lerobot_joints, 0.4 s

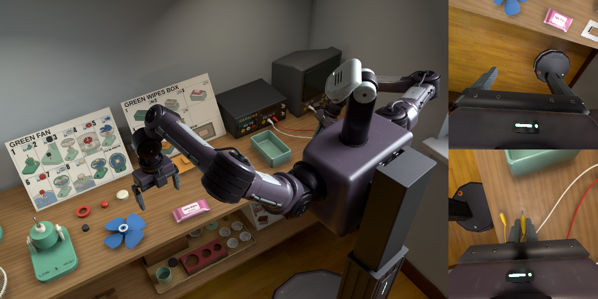R joints 79 83 -95 105 -59 16 41, 433 -334 71, 13 42 -90, 95 -32 -2, 11. L joints 7 138 -6 105 -79 47 103, 361 469 354, 0 0 -100, 0 -100 0, 110. Torso joints 696. Base. Camera -415 776 1254, 60 -43 -67, -62 -78 -5
{"right_j1.pos": 79.1, "right_j2.pos": 83.2, "right_j3.pos": -94.6, "right_j4.pos": 104.6, "right_j5.pos": -59.0, "right_j6.pos": 15.5, "right_j7.pos": 41.0, "right_grip.pos": 10, "left_j1.pos": 7.4, "left_j2.pos": 137.7, "left_j3.pos": -6.3, "left_j4.pos": 104.6, "left_j5.pos": -79.0, "left_j6.pos": 46.5, "left_j7.pos": 103.2, "left_grip.pos": 100, "t1.pos": 696.2, "forward.pos": 0.0, "left.pos": 0.0, "turn_left.pos": 0.0}

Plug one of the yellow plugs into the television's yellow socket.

{"right_j1.pos": 77.4, "right_j2.pos": 84.6, "right_j3.pos": -91.6, "right_j4.pos": 101.2, "right_j5.pos": -54.7, "right_j6.pos": 2.0, "right_j7.pos": 69.2, "right_grip.pos": 0, "left_j1.pos": 7.3, "left_j2.pos": 137.8, "left_j3.pos": -6.3, "left_j4.pos": 104.5, "left_j5.pos": -79.0, "left_j6.pos": 46.5, "left_j7.pos": 103.3, "left_grip.pos": 100, "t1.pos": 696.2, "forward.pos": 0.1, "left.pos": 0.0, "turn_left.pos": 0.0}
